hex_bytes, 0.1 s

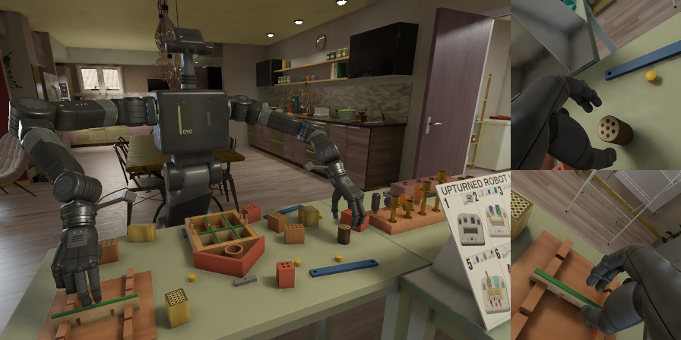R -340 389 484, 0 100 -1, 39 -1 -92, 25, tips 15 27 125, 24 67 125, 7 67 125, -10 40 66, -21 39 60. L 282 381 803, 0 100 0, -55 0 84, 58, tips 15 -10 125, 24 -83 126, 6 -83 125, -10 -40 66, -21 -39 60. Base. Camera 462, 0 26 97, 100 1 0

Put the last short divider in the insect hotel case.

80D7FE801800800800BC1800800800800800800800800800800800800800800800800800800800800800638800800800800800800800800800800800800800800800800800800
